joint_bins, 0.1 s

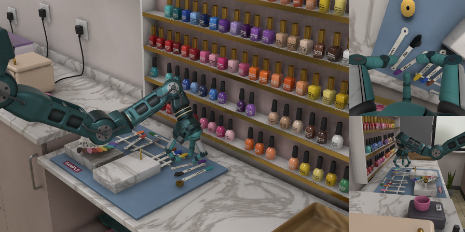R joints 26 50 64 -40 -98 -118, 550 -310 849, -1 -2 -100, 17 99 -2, 46, tips 0 -30 137, 27 15 138, -29 17 140. Torso joints 565. Base. Camera -672 -1148 1709, 73 53 -43, 59 -81 -1

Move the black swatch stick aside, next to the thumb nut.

128 129 127 129 128 129 58 128 128 128 128 128 128 130 127 128 128 128 128 128
